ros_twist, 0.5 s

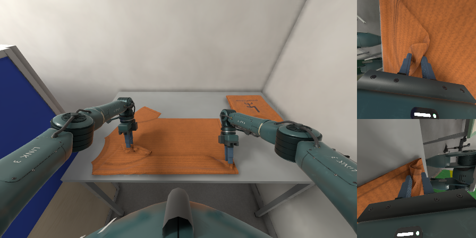R 442 -238 33, -70 1 -71, -71 0 70, 26. L 532 253 39, -43 0 -90, 90 0 -43, 26. Base. Head 0 42. Camera 113 0 590, 74 0 -67, 0 -100 0

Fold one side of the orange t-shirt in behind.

right_twist: {linear: {x: 0.016, y: -0.001, z: 0.006}, angular: {x: 0.00, y: -0.18, z: 0.00}}
right_gripper: {position: 0.033}
left_twist: {linear: {x: 0.013, y: 0.000, z: 0.001}, angular: {x: 0.00, y: -0.10, z: 0.00}}
left_gripper: {position: 0.030}
cmd_vel: {linear: {x: 0.000, y: 0.000}, angular: {z: 0.000}}
head: {pan: 0.00, tilt: 0.00}
